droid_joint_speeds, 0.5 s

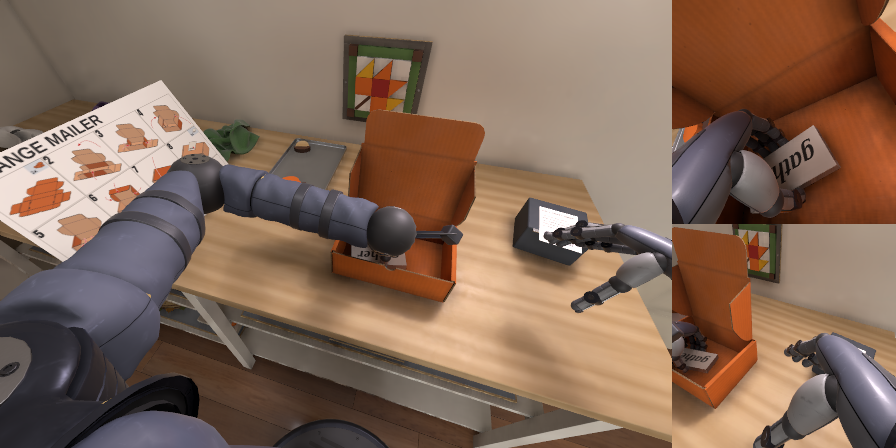R joints 41 77 -36 123 92 -46 35, 474 -214 159, -3 57 -82, 97 23 12, 96, tips 15 -12 123, 21 106 124, 4 106 125, -13 106 121, -28 104 102. L joints 77 27 -93 114 41 -97 105, 503 71 17, 0 0 -100, -94 -33 0, 51, tips 15 -12 124, 20 -77 125, 3 -78 125, -12 -78 122, -28 -74 109. Torso joints 620. Base. Camera 124 29 511, 63 25 -73, 37 -93 0

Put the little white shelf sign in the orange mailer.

[0.00, 0.00, 0.00, 0.00, 0.00, 0.00, 0.00, 0.01, 0.000, 0.000, 0.000, 0.000, 0.000, 0.000, 0.000, 0.000, 0.000, 0.000, 0.000, 0.000, 0.000, 0.000, 0.000, 0.00, 0.00, 0.00, 0.00, 0.00, 0.00, 0.00, 0.32, 0.000, 0.021, 0.000, 0.000, -0.023, 0.000, 0.000, -0.019, -0.001, 0.000, -0.016, 0.000, 0.002, -0.022, 0.000, 0.000, 0.000, 0.000, 0.000]
